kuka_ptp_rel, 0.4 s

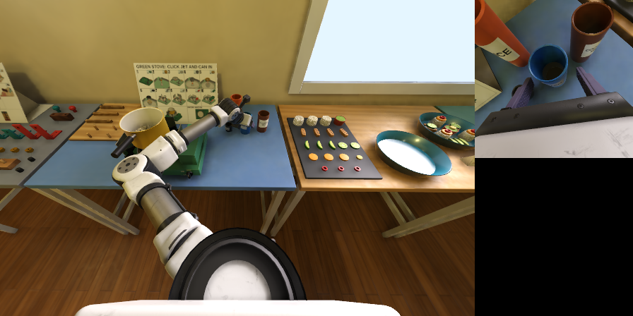R joints -53 82 87 99 113 54 -24, 896 -34 69, 60 -30 -74, -44 -90 0, 84. Torso joints 641. Base. Head 0 50. Camera 247 0 568, 64 0 -77, 0 -100 0

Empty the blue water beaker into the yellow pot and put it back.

PTP_REL {A1 2.70, A2 -1.44, A3 1.09, A4 -4.00, A5 1.15, A6 -1.80, A7 0.90}
